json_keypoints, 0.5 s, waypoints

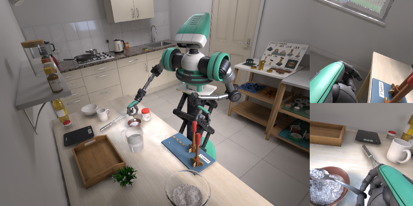R 419 -342 43, 31 35 -89, 83 -55 7, 1, tips 18 34 106, 18 56 108, 7 44 67, -10 41 59, -21 40 54. L 296 240 141, 79 22 -57, 27 -96 -1, 38, tips 15 -10 124, 15 -83 125, 6 -43 74, -10 -40 66, -21 -39 60. Base. Camera 1156 683 855, -61 -62 -49, -67 73 -8
{"right": {"points": [382.1, -384.2, 149.1, 410.3, -336.5, 42.2, 427.5, -347.9, 43.6], "thumb": [17.7, 34.4, 106.1], "index": [18.5, 56.5, 108.0], "middle": [6.7, 43.9, 67.1], "ring": [-9.7, 41.3, 59.5], "little": [-21.5, 40.0, 54.3]}, "left": {"points": [201.0, 212.8, 209.5, 303.6, 211.6, 140.8, 288.2, 267.4, 141.2], "thumb": [14.9, -10.4, 124.1], "index": [15.1, -83.5, 125.2], "middle": [6.2, -43.2, 73.8], "ring": [-9.7, -40.3, 66.1], "little": [-21.5, -39.0, 59.7]}, "base": [0.0, 0.0, 0.000]}

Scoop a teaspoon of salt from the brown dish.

{"right": {"points": [371.1, -401.7, 123.8, 415.0, -329.0, 38.4, 431.7, -340.5, 39.6], "thumb": [18.7, 38.7, 103.9], "index": [19.3, 52.5, 105.7], "middle": [6.6, 44.2, 67.7], "ring": [-9.7, 41.3, 59.2], "little": [-21.2, 40.0, 54.3]}, "left": {"points": [201.2, 213.0, 209.5, 303.6, 211.8, 140.8, 288.3, 267.4, 141.1], "thumb": [14.8, -10.3, 124.1], "index": [14.9, -83.3, 125.2], "middle": [6.3, -43.1, 73.7], "ring": [-9.8, -40.4, 65.9], "little": [-21.2, -39.1, 59.2]}, "base": [-0.1, 0.1, 0.000]}
